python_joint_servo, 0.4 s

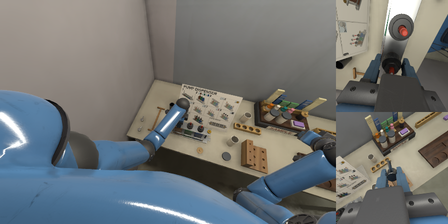R joints 40 9 133 11 -98 -9, 469 -486 1223, 64 -30 -71, -42 -91 0, 23. L joints -19 16 80 0 -96 -69, 514 68 942, 0 0 -100, -100 -4 0, 50. Torso joints 842. Base. Head 18 58. Camera 96 21 1753, 50 16 -85, 31 -95 0
right.servo_j([0.692, 0.163, 2.317, 0.183, -1.713, -0.156])
right.gripper.move(0.023)
left.servo_j([-0.329, 0.286, 1.394, -0.004, -1.676, -1.202])
left.gripper.move(0.050)
torso.move(0.842)
base.move(0.000, 0.000, 0.000)
head.move(0.310, 1.017)

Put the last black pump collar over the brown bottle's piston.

right.gripper.move(0.014)
left.servo_j([-0.326, 0.287, 1.391, 0.002, -1.679, -0.257])
head.move(0.308, 1.017)
